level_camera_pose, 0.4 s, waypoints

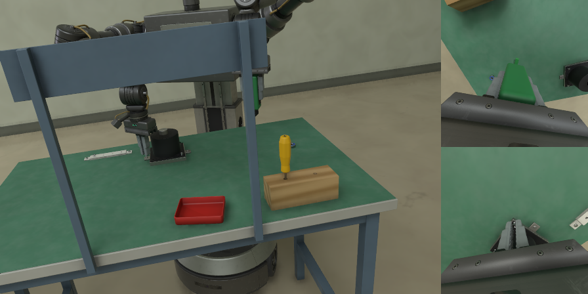R -318 514 1184, 0 100 0, -85 0 53, 8. L 68 334 1126, 0 100 0, -95 0 32, 42. Base. Camera 575, -4 41 91, 99 10 0
R420628546500600500415500553008 L517583531500600500405500532042 B500500500

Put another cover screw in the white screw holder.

R389626565500600500401500516000 L517583532500600500405500532030
